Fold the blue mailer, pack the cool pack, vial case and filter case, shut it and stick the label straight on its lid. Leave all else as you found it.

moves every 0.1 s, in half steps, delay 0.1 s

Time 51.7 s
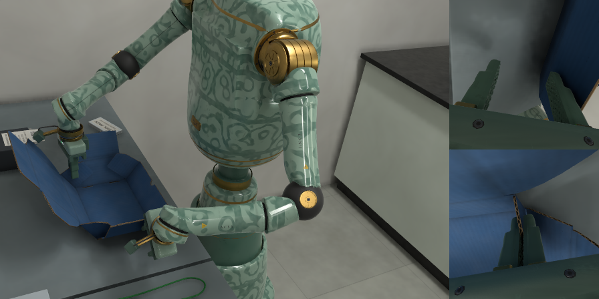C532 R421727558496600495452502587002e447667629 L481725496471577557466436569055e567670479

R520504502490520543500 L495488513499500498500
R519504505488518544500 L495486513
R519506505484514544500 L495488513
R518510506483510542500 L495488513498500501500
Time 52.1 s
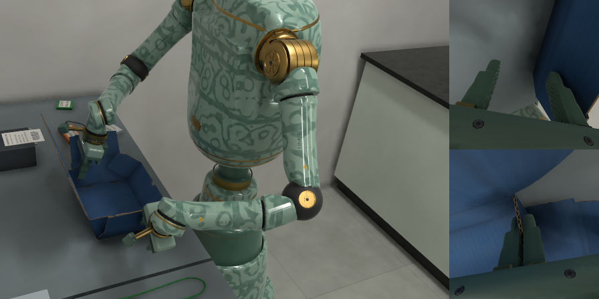C532 R425728559464593488464498593002e454672638 L480723499472577557465437569055e567670478

R512512504489504526500
R505514502
R500514500502500499500
hold
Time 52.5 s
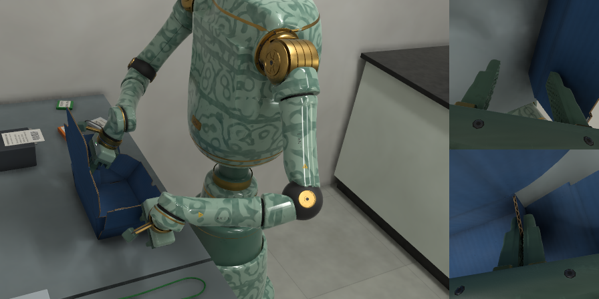C532 R427729559452586484467500594002e457674641 L480722500472578556466437570055e566670478

hold
L485482532491500495500
L472466564484500492500
L466468573479500491500e456514510
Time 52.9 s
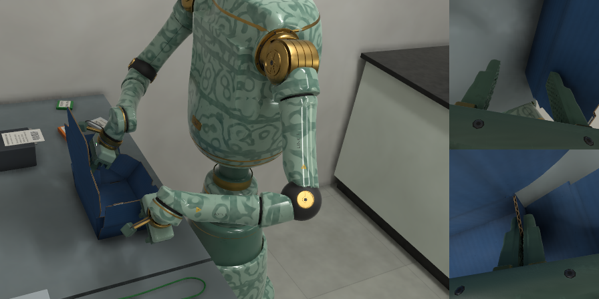C532 R427729559452586484467500594002e458675641 L477719506474582551464442573055e563670478

L469480565481500491500e450518516
L477490549481500491500
L485494532483496490500
L496498521490480496500
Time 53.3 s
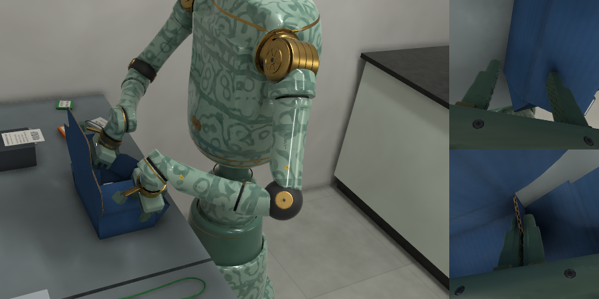C532 R427729559452586484467500594002e458675640 L472716516480590539459456580055e554673480

L506500515498460501508
L514502512503450503500
L513502510503448503511
L512502508503448503500e550518537
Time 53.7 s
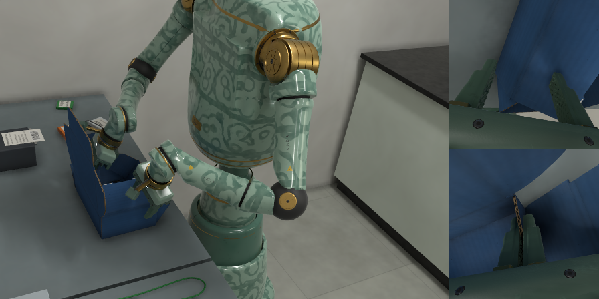C532 R427729559452586483467500594002e458675640 L474716519467589531437455563071e562675484

L514502507503448503515
L514504507503448503500
L514504507501452502500
L509502505501470502500
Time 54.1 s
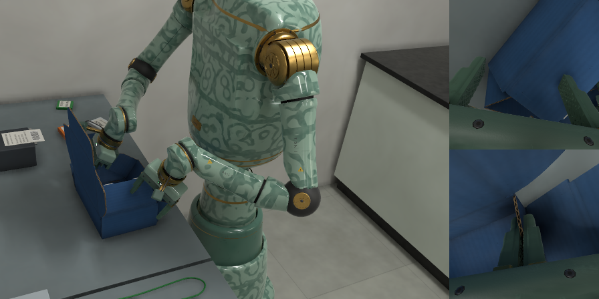C532 R427729559452586483467500594002e458675640 L477716521455588517418452532086e571679494

L503502501500488500500
L499502498
hold
L501502502500498500500
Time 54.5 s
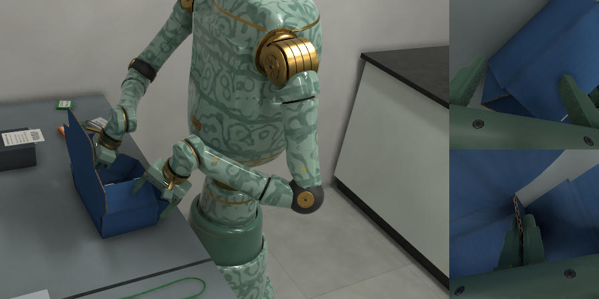C532 R427729559452586483467500594002e458675640 L478716521455588516418452530086e572679496

L512504512500482500500
L525506524500464500510
L532508530500454500500
L532508530501452502511
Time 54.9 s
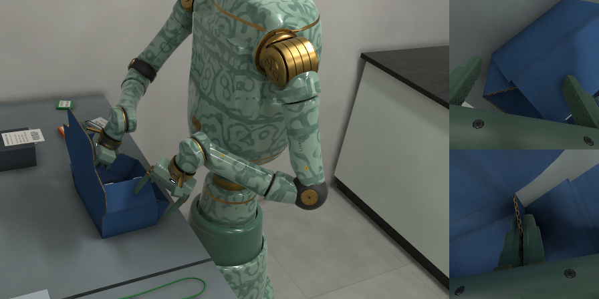C532 R427729559452586483467500594002e458675640 L482717525452587507414451512096e578681507

L519508525500454504500
L504506520499456507500
L496506517498456510500e511502578
L494504516498460512500e507498564
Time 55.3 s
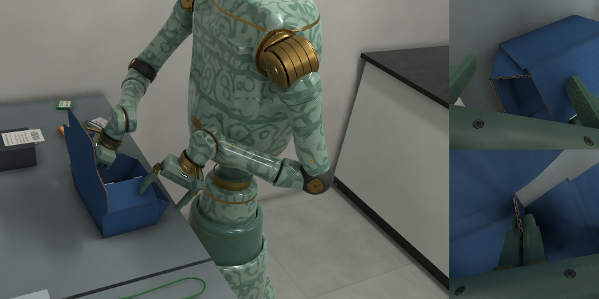C532 R427729559452586483467500594002e458675640 L484719529447584488418446481105e584682524

L483502505497480519500
L470500495494502526482
L471502488493516525500
L478502490496524517471
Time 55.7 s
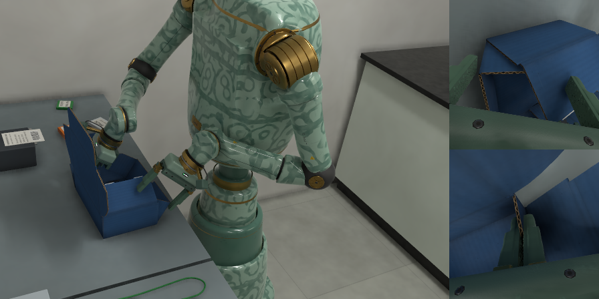C532 R427729559452586483467500594002e458675640 L480719529436575484427434482087e586681522

L482504493499530509500e491492417
L484504494499530503500e483492418
L490504496500520500500
hold
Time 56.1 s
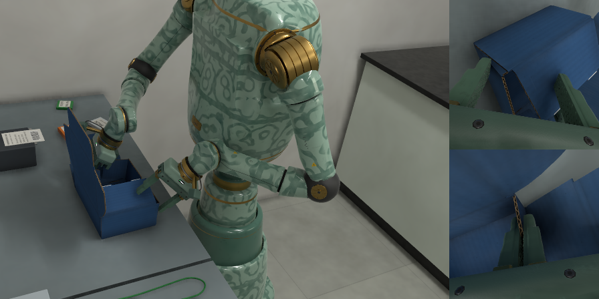C532 R427729559452586483467500594002e458675641 L477719527431572496428431496075e584679507

hold
L494506500499508483500
L491510499499514468496
L490512498499516461500
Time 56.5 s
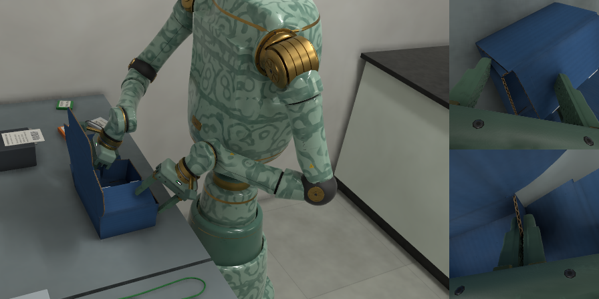C532 R427729559452586483467500594002e458675640 L477720527439579499421439500071e579681506

L491512499499514461496
L493514499499510461500
L496516500497506462496
L500514496496510465500
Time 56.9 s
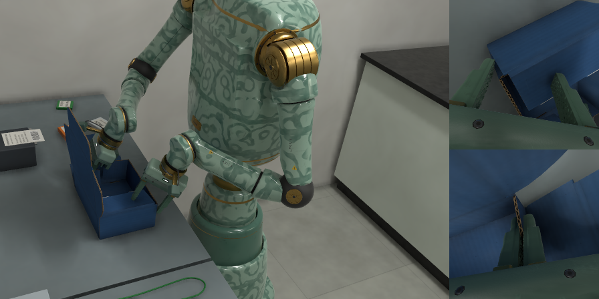C532 R427729559452586483467500594002e458675640 L476723527462593502408462507063e566685508

L506512493496520469500e449506502
L504508490498532479500e465498478
L502506490498540490500e479492465
L502504488498544496500
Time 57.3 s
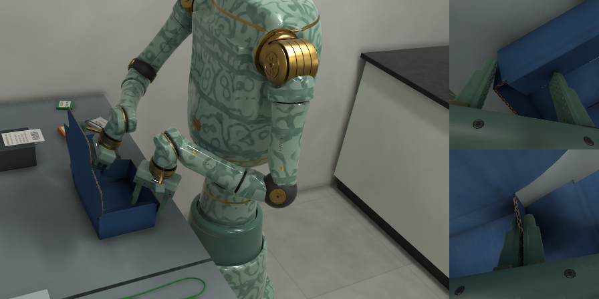C532 R427729559452586483467500594002e458675641 L476724525477597507408476530063e558685505

L501504491501546497496
L500504494507544497500
L498506496515542494494
L497506499519540494500
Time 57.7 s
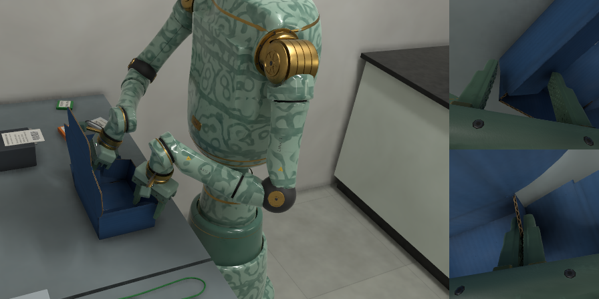C532 R427729559452586483467500594002e458675641 L476724524482597518419475553054e556682497

L499506498519540494488
L499504498521540493500
L500506496518538492500
L499504498511524495500
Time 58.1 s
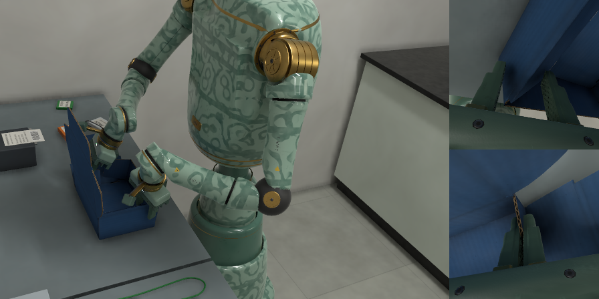C532 R427729559452586483467500594002e458675641 L476725524492593536436468569042e551680492

L500504500504510498500
L502504499
hold
L502504499498502496500
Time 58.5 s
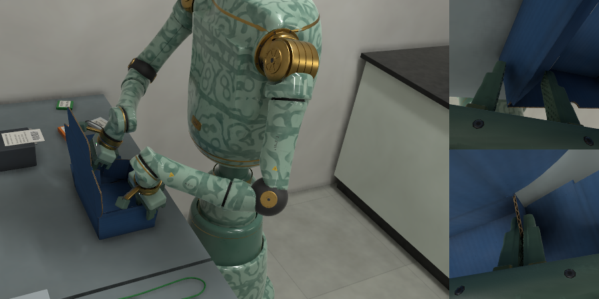C532 R427729559452586483467500594002e458675640 L476725524494592538439467571042e550679491

L501510502491514484500
L501514502483528470495
L500518500478534464500
L501522497477532462495
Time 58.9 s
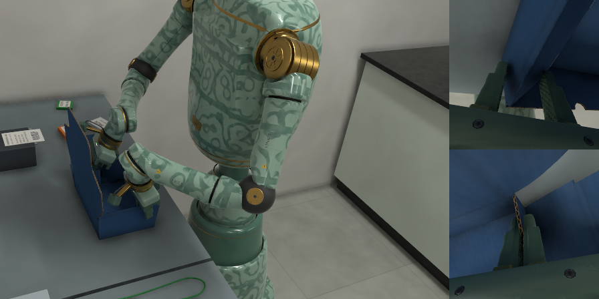C532 R427729559452586483467500594002e458675640 L475726525514594530446482582038e537677490

L504532494480522467500
L505544491485510474492
L508550488490502482500
R497502497500500500500 L497502497500500500500
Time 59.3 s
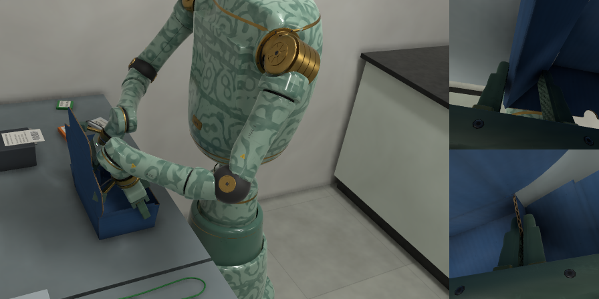C532 R427729559451586483466500594002e458675640 L475727525533592522453496588035e526673492

L497498497499500503500
hold
L502502504497500499500
hold
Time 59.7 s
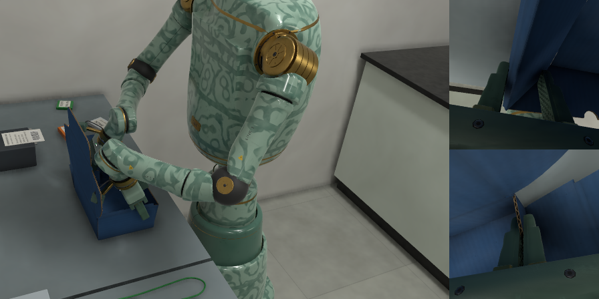C532 R427729559451586482467500594002e458675641 L474727524531592522453495588034e526674491

L500500500500500500505
hold
hold
hold
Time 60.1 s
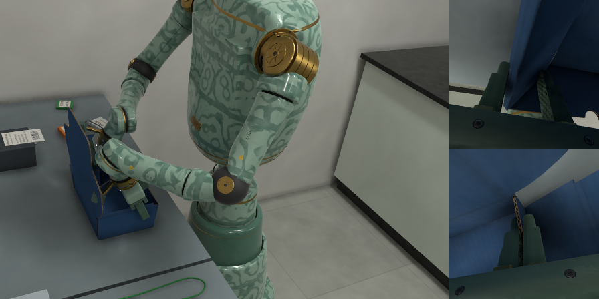C532 R426729559451586483467500594002e458675641 L474727524531592522453495588033e527674491

hold
R500510500 L502498499494486507510
R501516502 L504498498491470515509
R501516502 L507500495491464519500
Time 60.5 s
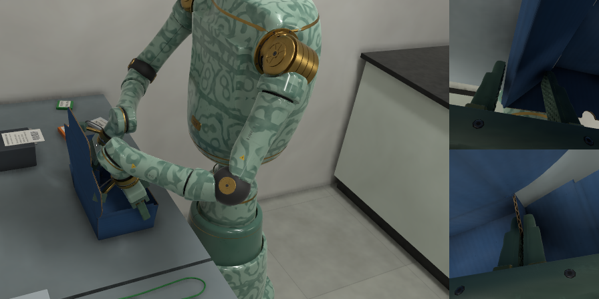C532 R427729559450585482467500594002e458675641 L475726525522595522442494581042e530674490

L506500493491464519505e555516496
L509500496488460518500
L514500503487458516506
L518500506485458517500
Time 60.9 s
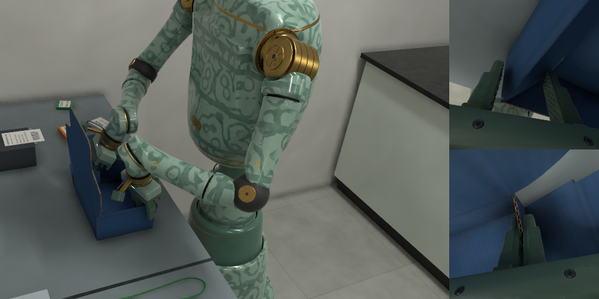C532 R427729559450585482467500594002e458675641 L477726525506598519425492565053e541677490

L516498506485458517504
L515500509488458514500
L509500511489458509500
L508500514490458506500
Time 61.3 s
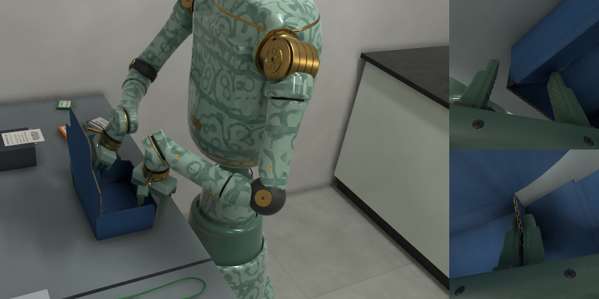C532 R427729559450585482467500594002e458675641 L480725527491599509409488541058e550680492

L507500512490462506500
L505500507493476503500
hold
hold
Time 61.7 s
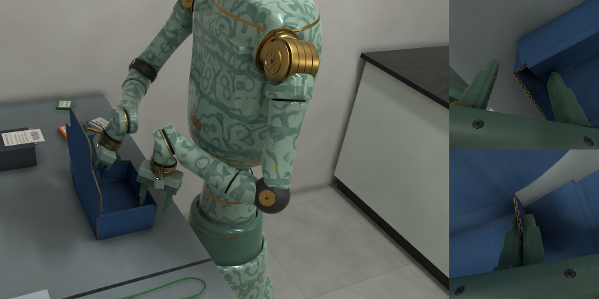C532 R427729559450585482467500594002e458675641 L481725529487599502404487524057e552682497

hold
L491500495501516502500
L485500491502534504487
L483502490503546503500
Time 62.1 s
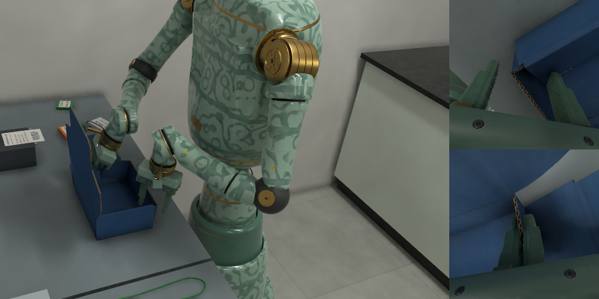C532 R427729559450585482467500594002e458675641 L479725528486599504407485535044e551681494

L487504490502548499493
L491506493499536498500
L492506497498518496497
L497512499498502494500
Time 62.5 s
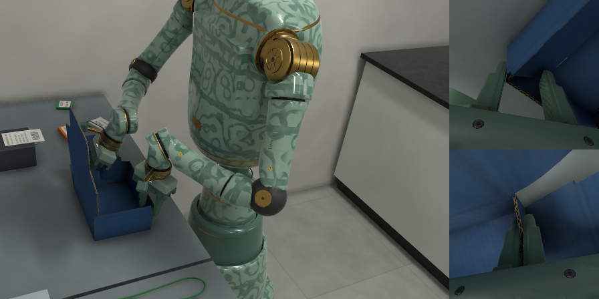C532 R426729559450585482467500594002e458675641 L478726526489599507419487556036e549679490

L497518497496492495490
L498522494496484495500
L498520494498482494500
L498514494498488496500
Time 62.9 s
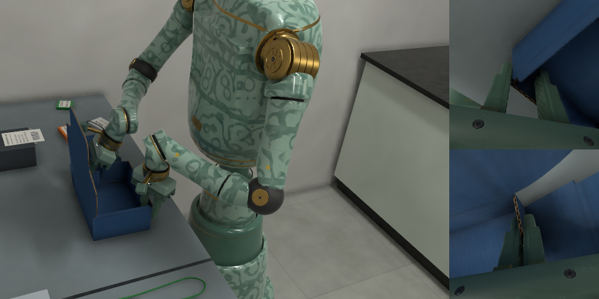C532 R426729559449584482467500594002e458675641 L478728525493600504413492548027e547680492

hold
hold
hold
hold
R499500498500500500500 L499500498500500500500
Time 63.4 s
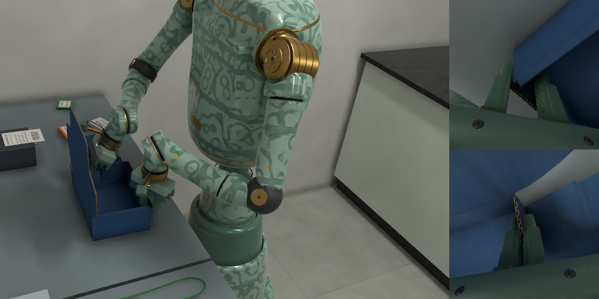C532 R426729559449584482467500594002e458675641 L478729525493600503413492548027e547680493

hold
R497500499
hold
hold
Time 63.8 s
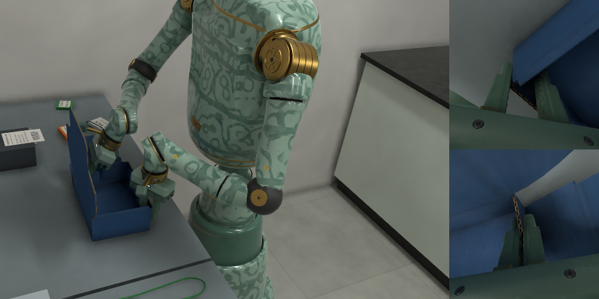C532 R426729559450584482467501594002e458675641 L478729525493600503413492548027e547680492

R501508502501500497500 L501502502
R503512501 L500504500501498497500
R503514501503500497500
R503514501502500495500 L500504500
hold
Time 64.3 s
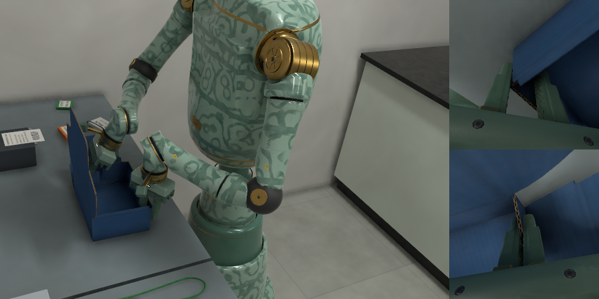C532 R426729559449584482467501594002e458675641 L478729525494600504412493547027e547680493

hold
L500504496500500500495
L501508491500500500490
L502508488
